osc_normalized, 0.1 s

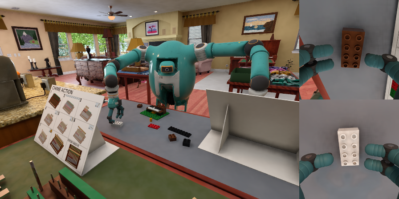R 583 -176 35, 0 0 -100, -100 -5 0, 42, tips 0 -30 129, 12 29 131, -12 29 130. L 435 520 27, -1 -1 -100, 90 -44 0, 42, tips 0 30 129, 12 -29 130, -12 -29 130. Base. Camera 1238 314 436, -87 -36 -33, -37 93 -4

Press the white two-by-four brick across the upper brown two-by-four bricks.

[0.000, 0.000, 0.000, 0.000, 0.000, 0.000, 0.33, 0.000, 0.000, 0.000, 0.000, 0.000, 0.000, 0.000, 0.000, 0.000, 0.005, 0.004, -0.013, 0.000, 0.000, 0.000, 0.34, 0.000, 0.000, 0.000, 0.000, 0.000, 0.000, 0.000, 0.000, 0.000, 0.000, 0.000, 0.000]
